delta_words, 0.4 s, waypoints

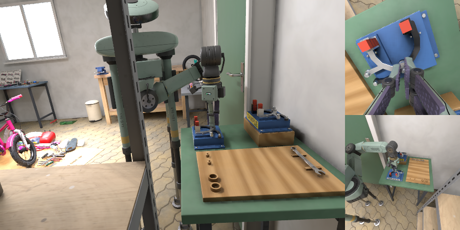R 131 282 748, 0 100 0, 43 0 90, 6. Base. Camera 1177, -3 31 95, 100 9 0

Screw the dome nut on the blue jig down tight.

R away 2 cw 49 close 6 B500500500
